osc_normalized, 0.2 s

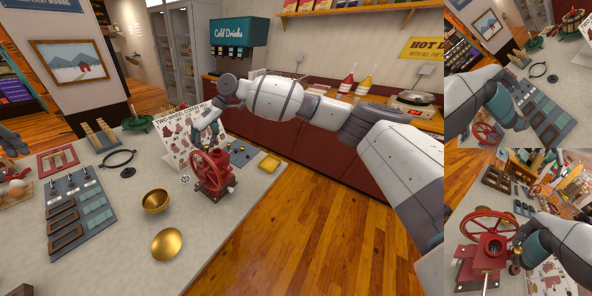R 726 -123 222, -1 0 -100, -11 99 0, 20, tips 21 35 153, 34 76 155, 9 76 155. L 666 424 336, 0 0 -100, -98 -18 0, 83, tips 22 -6 153, 34 -109 155, 9 -109 154. Base. Head -18 37. Camera 213 -27 601, 76 -25 -61, -31 -95 0

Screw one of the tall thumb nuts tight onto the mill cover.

[0.001, 0.002, 0.002, 0.005, -0.003, 0.106, 0.65, 0.001, -0.007, 0.001, 0.002, 0.006, 0.000, 0.000, 0.006, -0.003, 0.000, 0.000, 0.000, 0.000, 0.000, 0.000, -0.39, 0.000, 0.000, 0.000, 0.000, 0.000, 0.000, 0.000, 0.000, 0.000, 0.000, 0.000, 0.000, 0.000, 0.000]
